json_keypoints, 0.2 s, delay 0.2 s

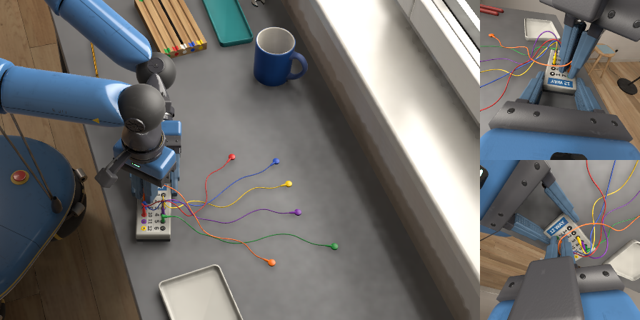R 618 -77 45, 0 0 -100, 100 -4 0, 9. L 618 -50 21, 44 -81 -39, -88 -47 0, 60. Camera 1061 -761 1205, -22 57 -79, 90 44 6
{"right": {"points": [617.9, -76.5, 165.0, 603.9, -76.2, 44.9, 632.9, -77.3, 45.0]}, "left": {"points": [565.9, 47.9, 67.5, 583.3, -68.4, 21.1, 653.4, -30.8, 21.2]}}

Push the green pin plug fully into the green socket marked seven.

{"right": {"points": [619.6, -77.5, 189.4, 605.2, -77.2, 69.4, 634.7, -78.2, 69.5]}, "left": {"points": [565.9, 46.6, 61.7, 586.8, -66.1, 12.1, 648.2, -33.2, 12.1]}}
